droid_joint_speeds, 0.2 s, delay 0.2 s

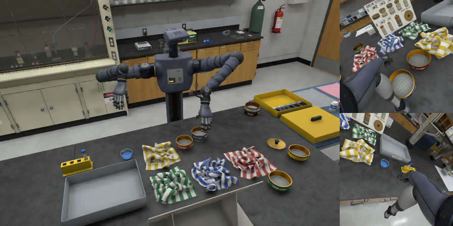R joints 81 84 -55 127 -106 92 -124, 440 -370 222, 0 0 -100, 96 -27 0, 96, tips 15 -12 123, 21 106 124, 4 106 125, -13 107 122, -28 104 102. L joints -60 147 47 110 61 -39 105, 573 98 89, 2 -29 -96, -100 -8 1, 96, tips 15 27 115, 21 -119 115, 4 -121 116, -13 -121 113, -28 -115 94. Torso joints 684. Base. Camera 1709 -149 899, -85 5 -52, 9 99 -5

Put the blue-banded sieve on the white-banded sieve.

[-0.01, 0.00, -0.01, -0.01, 0.00, -0.01, -0.01, 0.00, 0.000, 0.000, 0.000, 0.000, 0.000, 0.000, 0.000, 0.000, 0.000, 0.000, 0.000, 0.000, 0.000, 0.000, 0.000, -0.02, 0.02, 0.00, -0.02, -0.02, 0.00, 0.02, 0.00, 0.000, 0.000, 0.000, 0.000, 0.000, 0.000, 0.000, 0.000, 0.000, 0.000, 0.000, 0.000, 0.000, 0.000, 0.000, 0.000, 0.000, 0.000, 0.00]
